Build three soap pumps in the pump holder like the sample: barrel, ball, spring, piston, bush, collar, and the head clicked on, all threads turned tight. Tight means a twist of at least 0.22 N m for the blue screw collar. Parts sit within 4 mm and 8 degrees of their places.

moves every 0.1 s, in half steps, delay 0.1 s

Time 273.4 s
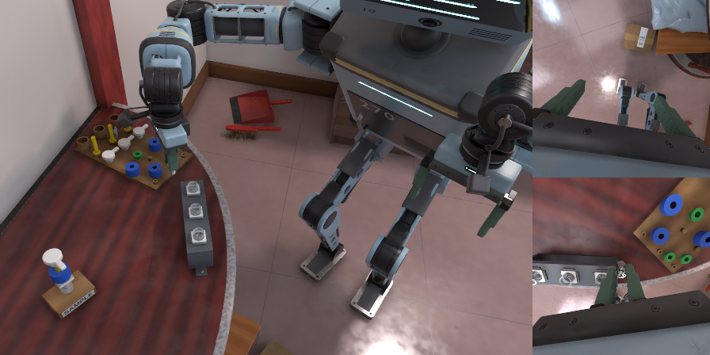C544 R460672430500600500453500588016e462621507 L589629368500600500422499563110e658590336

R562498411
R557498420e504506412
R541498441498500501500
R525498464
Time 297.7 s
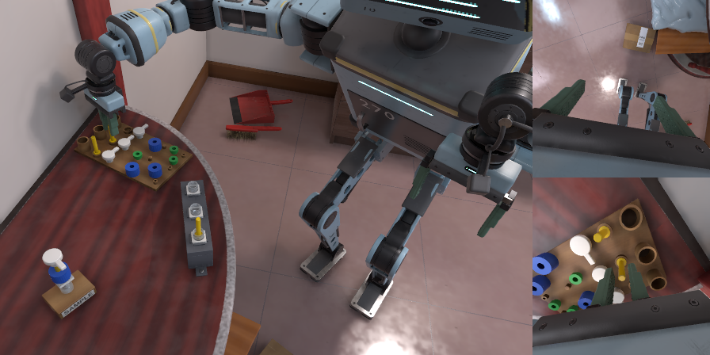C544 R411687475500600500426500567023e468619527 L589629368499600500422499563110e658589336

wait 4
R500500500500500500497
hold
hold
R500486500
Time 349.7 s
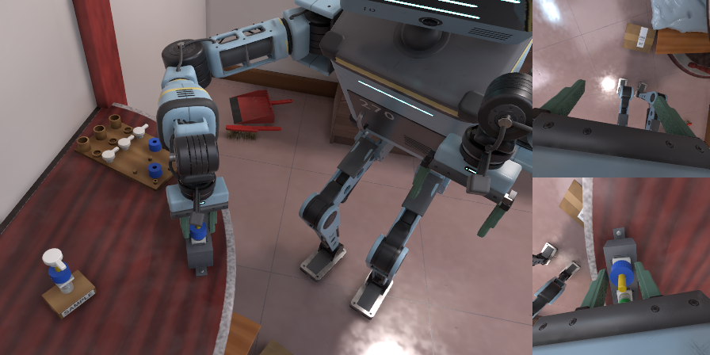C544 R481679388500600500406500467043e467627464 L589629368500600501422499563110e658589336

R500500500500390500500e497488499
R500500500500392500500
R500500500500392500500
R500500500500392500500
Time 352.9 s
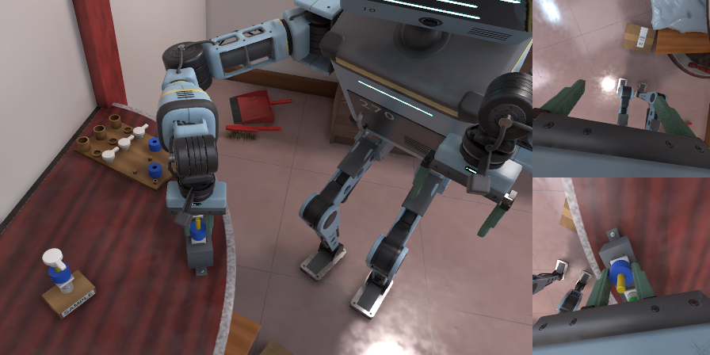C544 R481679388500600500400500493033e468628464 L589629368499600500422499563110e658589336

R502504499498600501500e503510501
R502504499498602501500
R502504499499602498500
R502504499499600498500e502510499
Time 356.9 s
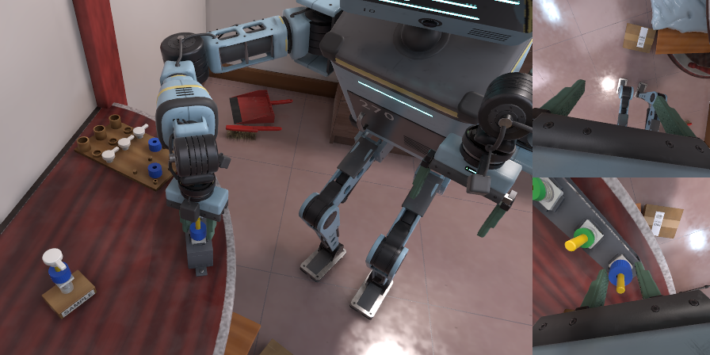C544 R481679388500600500596500470043e467623464 L589629368499600500422499563110e658590336

R500502500500528500486
R500504500500558500500e501498497
R500504500500580500500
R500504500500594500500
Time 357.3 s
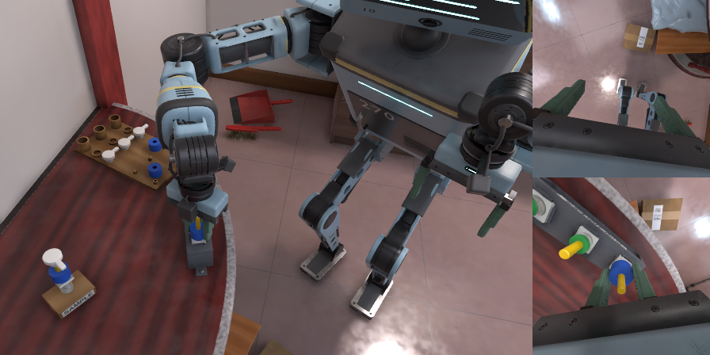C544 R481680388500600500587500450034e467623464 L589629368499600500422499563110e658589336

R500504500500598500500
R500504500500600500495e502506499
R502504499500600500500
R502504499500600500500
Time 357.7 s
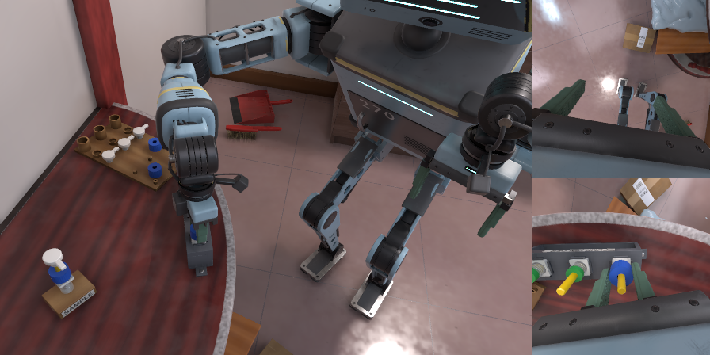C544 R481680388500600500540500408033e467624464 L589629368499600500422499563110e658589336

R500504500500600500500e500506500
R500504500500600500500
R500504500500600500500
R502504499500600500500
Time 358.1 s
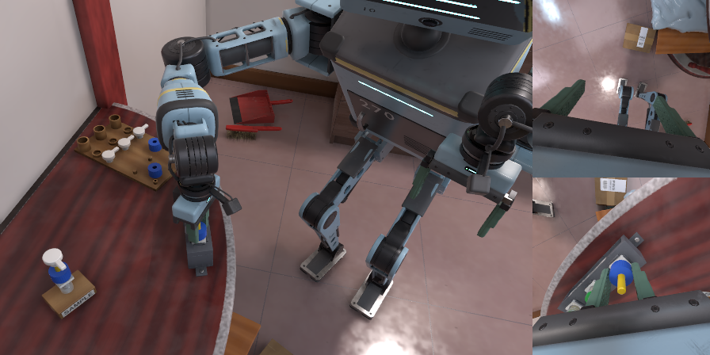C544 R481680388500600500456500410033e467626464 L589629368499600501422499563110e658590336

R502504499500600500500e502506499
R502504499500600500500
R502504499500602500500
R502504499498600501500e501508502
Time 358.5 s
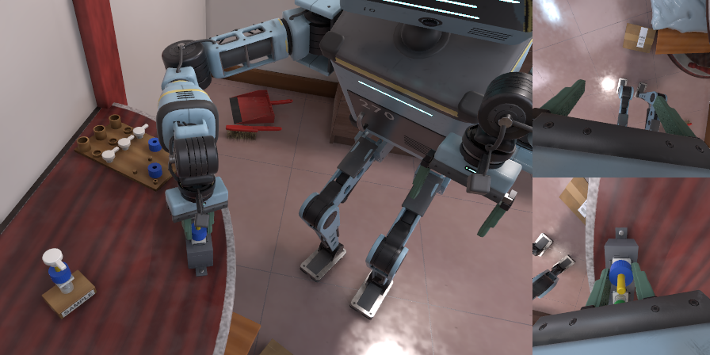C544 R481680388500600500406500465033e467628464 L589629368499600500422499563110e658589336

R502504499497600499500
R502504499499600498500
R502504499500600500500
R502504499500600500500e503508501
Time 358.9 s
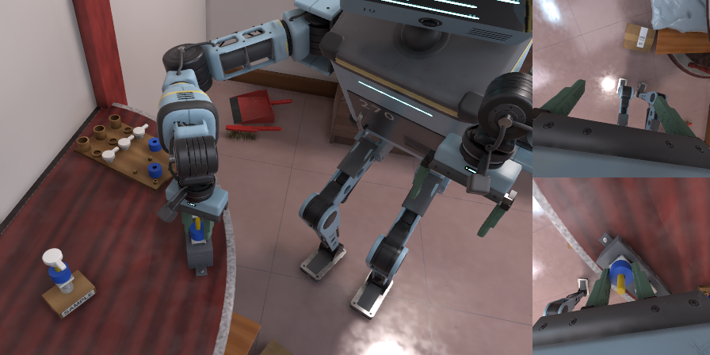C544 R481680389500600500408500540033e468630465 L589629368499600500422499563110e658590336

R502504499499600498500
R502502499497602499500
R502502499498600501500e502510499
R502502499500600500500
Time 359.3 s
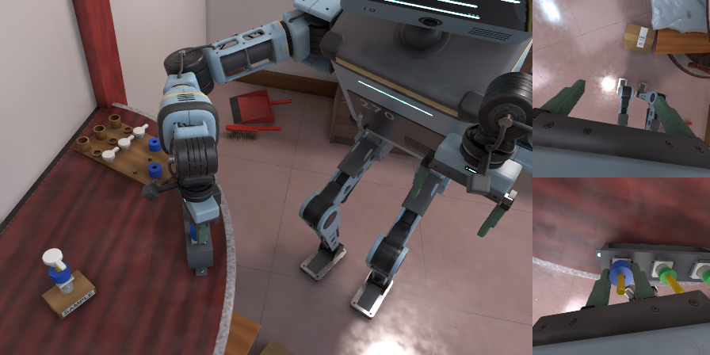C544 R481680389500600500462500593033e469632465 L589629368499600500422499563110e658589336

R502502499499600498500
R502502499497598499500e504510500
R502502499498586501500
R501502497500562500510
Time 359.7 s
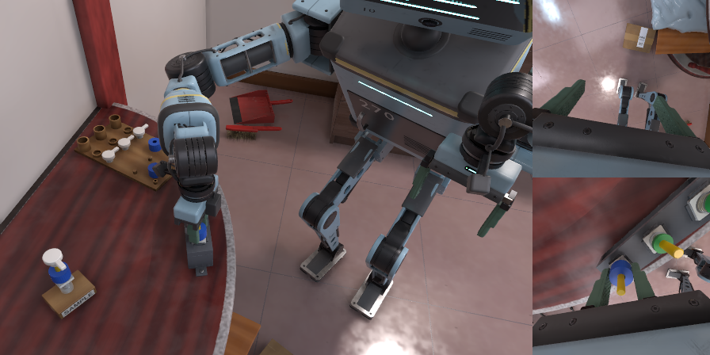C544 R481680389500600500537500593033e469634464 L589629368499600500422499563110e658589336

R501502497500508500500
R502500499500454500500
R500496500500418500500
R498494501499398498500e493482503
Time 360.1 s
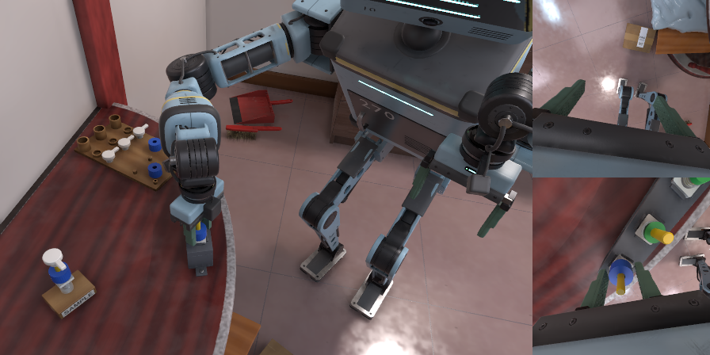C544 R481681388500600501545500589043e470635464 L589629368500600501422499563110e658589336

R498498501502394499500
R500500500500392500500
R502500499500392500500
R500500500502392499500e496484500
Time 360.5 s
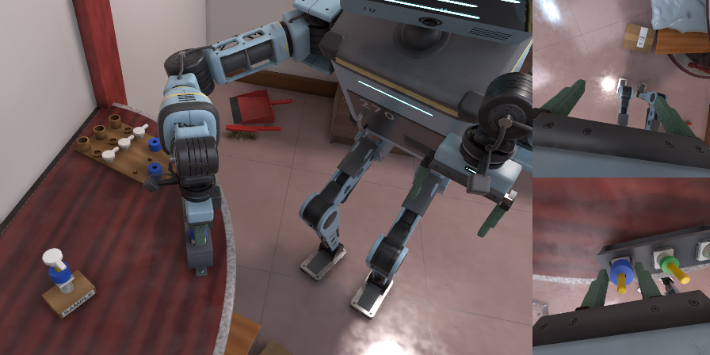C544 R481680388500600500468500595043e469632464 L589629368499600501422499563110e658589336

R500500500502392499500
R500500500500390500500
R500500500500392500500
R500500500500392500500e498488501
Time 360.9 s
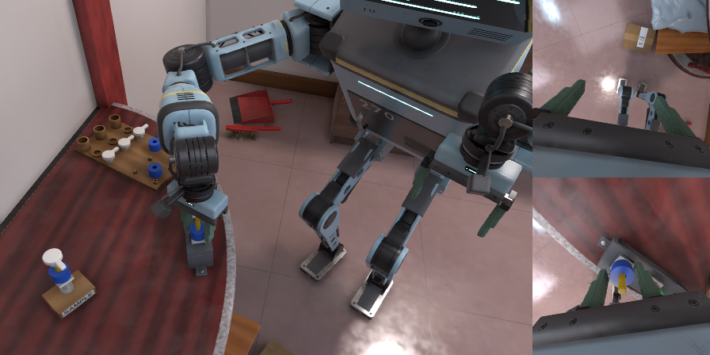C544 R481680388500600500408500540043e468630464 L589629368499600501422499563110e658589336

R500500500500392500500
R500500500502392499500
R498500501502392499500
R500500500500392500500e496488501
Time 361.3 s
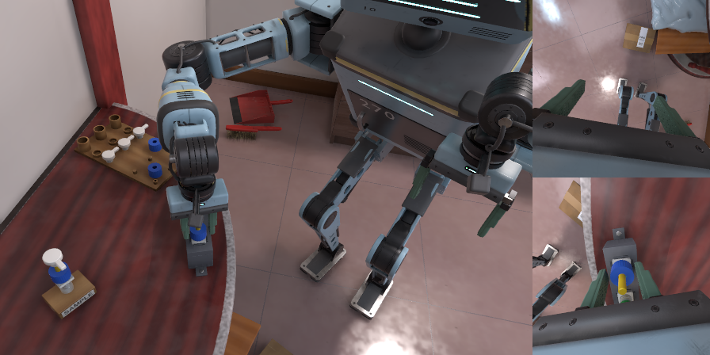C544 R481680388500600500405500469043e468628464 L589629368499600500422499563110e658589336

R501500502500392500500
R500500500500392500500
R500500500500390500500
R500500500500392500500e497488499
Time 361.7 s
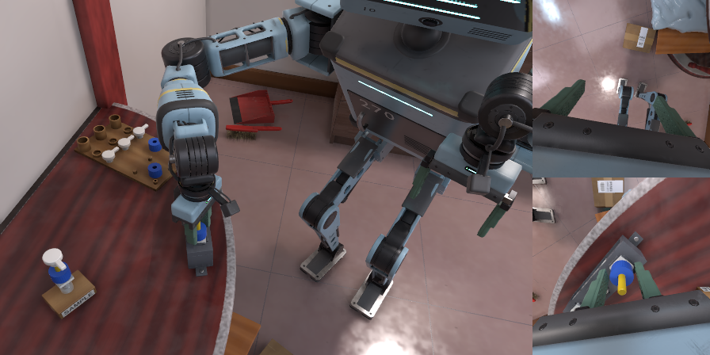C544 R481680388500600500458500409043e467626464 L589629368499600501422499563110e658589336

R500500500500392500500
R500500500500392500500
R500500500500392500500
R500500500500394500500e499490498
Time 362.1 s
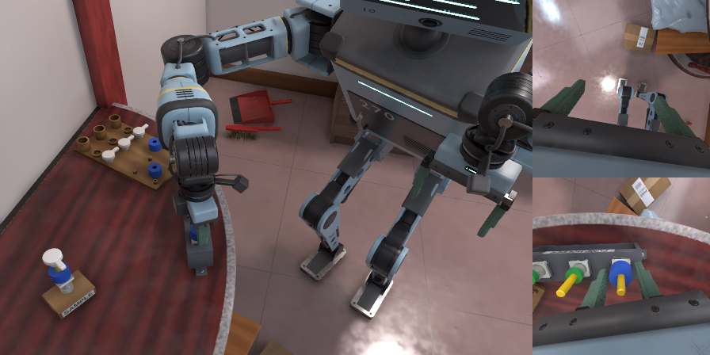C544 R481680388500600500548500413043e467624464 L589629368499600500422499563110e658590336

R500500500500408500500
R498500501500428500500
R500500500500458500500
R500500500500486500500
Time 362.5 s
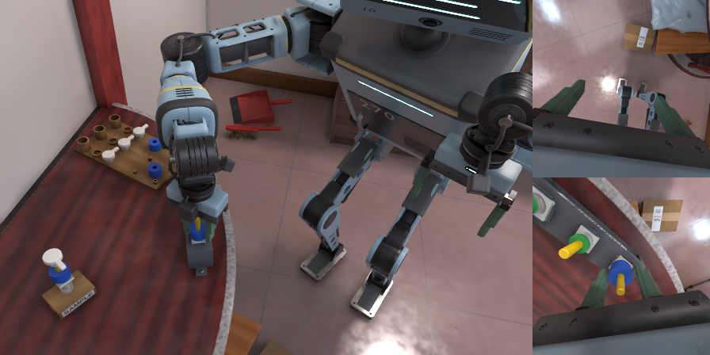C544 R481680388500600500591500458043e467623464 L589629368499600500422499563110e658589336

hold
hold
R500502500500530500485
R500504500500560500500
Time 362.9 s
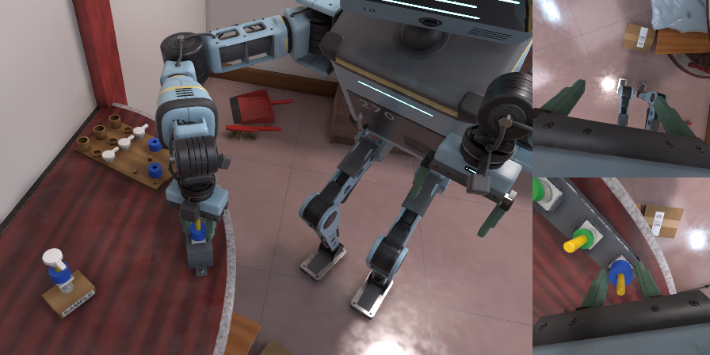C544 R481680388500600500595500470043e467623464 L589629368499600500422499563110e658589336

R500504500500580500500e501502497
R500504500500596500500
R500504500500602500500
R500504500500604500495
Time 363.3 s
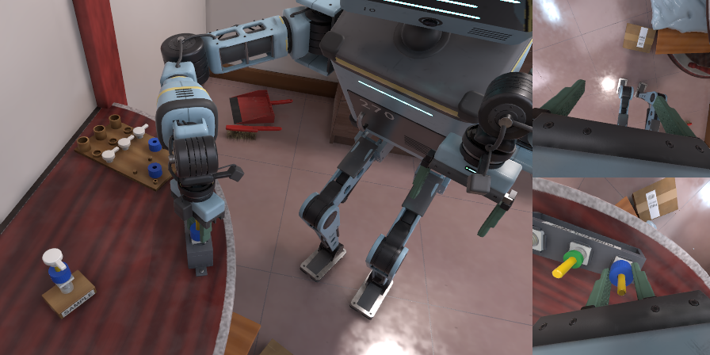C544 R481680388500600500571500429033e467624465 L589629368499600500422499563110e658589336

R500504500500604500500e501502497
R500504500500602500500
R500504500500602500500
R500504500500602500500
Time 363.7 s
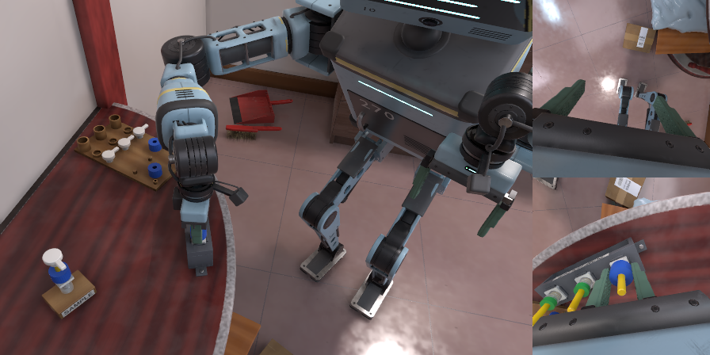C544 R481680388500600500490500401033e467625465 L589629368499600500422499563110e658589336

R502504499500602500500
R502504499500602500500e501506497
R502504499500604500500
R500504500500602500500
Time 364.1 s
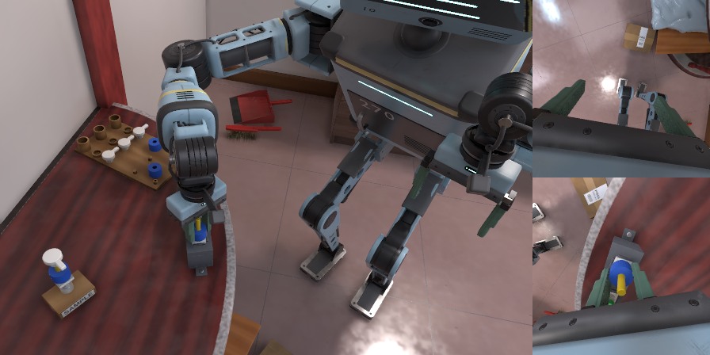C544 R481680388500600500423500437033e467627465 L589629368499600500422499563110e658590336

R502504499500602500500
R502504499500602500500e502506499
R502504499500604500500
R502504499500602500500
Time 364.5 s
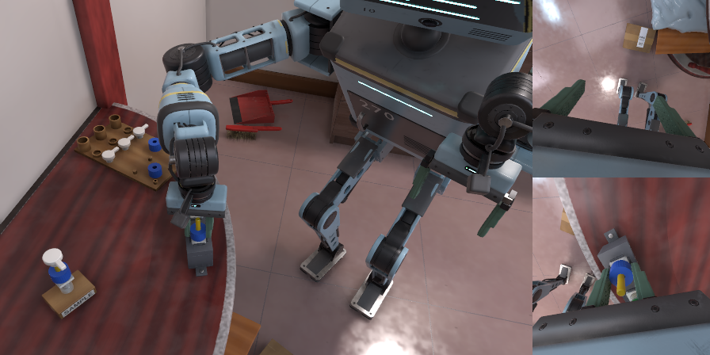C544 R481681388500600500401500510033e468629464 L589629368499600500422499563110e658590336

R502504499499602498500
R502504499497604499500e503508501
R502504499498602501500
R502504499500602500500
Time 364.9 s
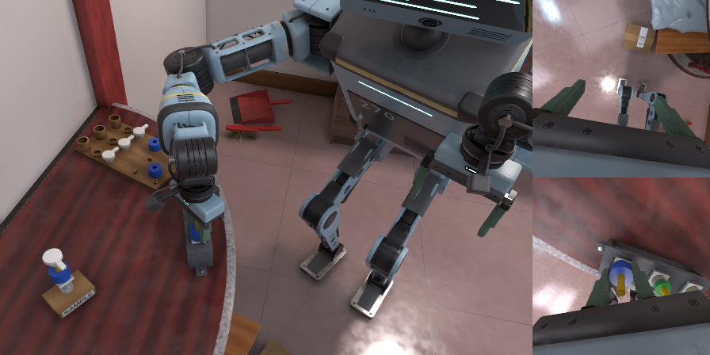C544 R481681389500600500437500578033e468631465 L589629368499600500422499563110e658589336

R502504499500602500500
R502504499500600500500e502510499
R502504499498588501500
R501504497498576501500
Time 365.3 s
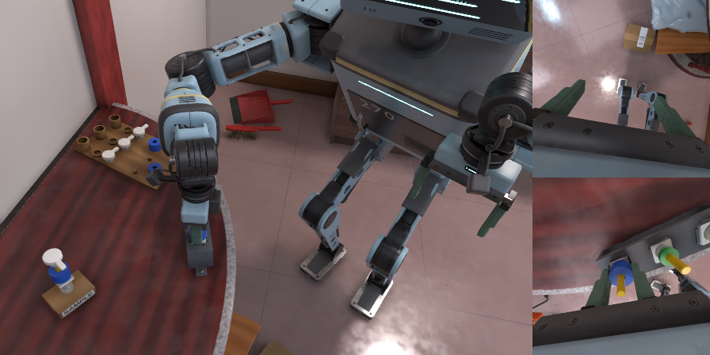C544 R481681389500600501508499600034e469634464 L589629368499600500422499563110e658589336

R499502498499562498500
R497502499500550500500
R500502500500530500500
hold
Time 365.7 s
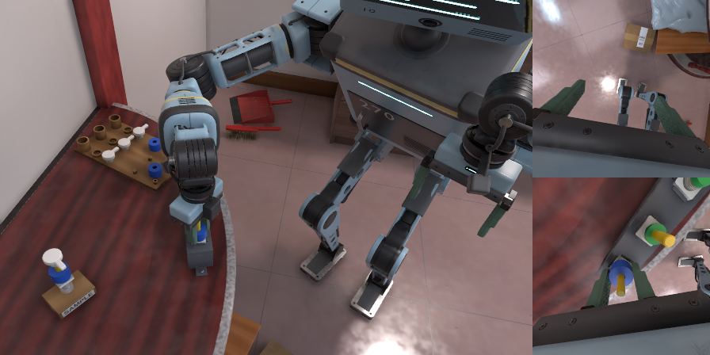C544 R481681389500600501549499587034e470636464 L589629368499600500422499563110e658590336

hold
R502502499500502500510
hold
hold
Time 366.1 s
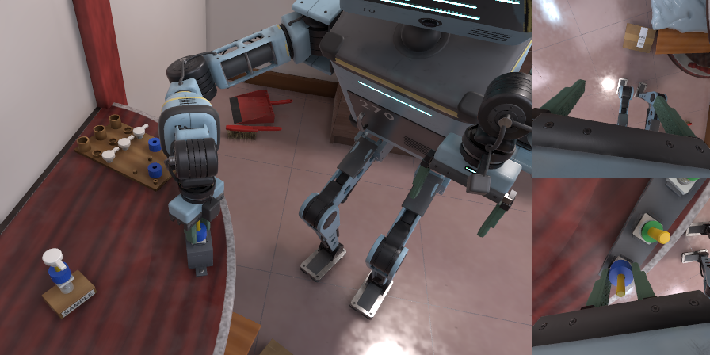C544 R481681389500600501556499583033e470636464 L589629368499600500422499563110e658590336

hold
R498496501
R498484501
R499466498e496480500
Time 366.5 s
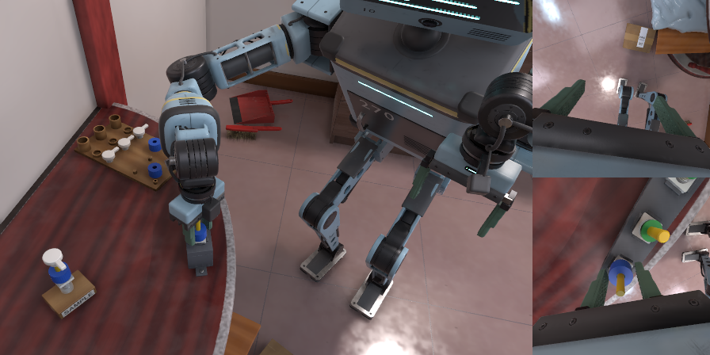C544 R481681389500600501557499582043e470636464 L589629368499600500422499563110e658590336

R499438498e493466494
R497412503500500500503e490454495
R489406521500498500500e480436514
R479418545500496500500e473426541
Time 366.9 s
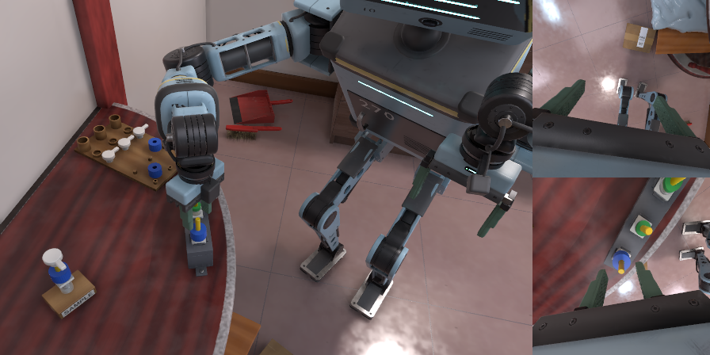C544 R481665389500600500556500583046e468629463 L589629368500600501422499563110e658589336

R466464571500492500500e471456574
R457510592500486500500e475494596
R453536600501486497500e482512606
R453540598501486497500e489510610
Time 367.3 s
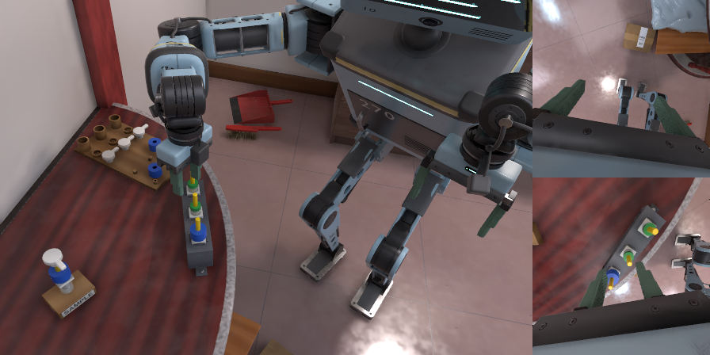C544 R473660406500600500550500587046e462620478 L589629368499600501422499563110e658589336

R453540598502486499500
R453538598500488500500
R453540598500488500500
R453540598500486500500
